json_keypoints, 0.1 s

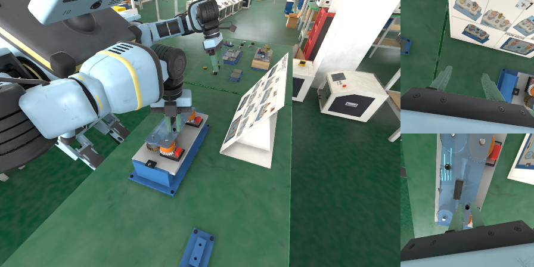R 460 -80 154, 0 0 -100, 90 43 0, 17. L 478 328 196, 31 0 -95, 1 -100 0, 68. Base. Camera 683 -446 533, -25 68 -69, 93 36 2
{"right": {"points": [460.1, -80.5, 274.2, 443.4, -88.2, 154.1, 477.1, -72.0, 154.2]}, "left": {"points": [441.1, 328.2, 310.5, 478.9, 284.1, 196.6, 477.7, 372.5, 196.2]}, "base": [0.0, 0.0, 0.000]}

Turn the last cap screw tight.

{"right": {"points": [460.4, -80.4, 274.2, 449.5, -95.3, 154.2, 471.2, -64.9, 154.3]}, "left": {"points": [441.0, 328.2, 310.7, 478.9, 284.1, 196.8, 477.6, 372.4, 196.4]}, "base": [-0.1, 0.0, 0.000]}
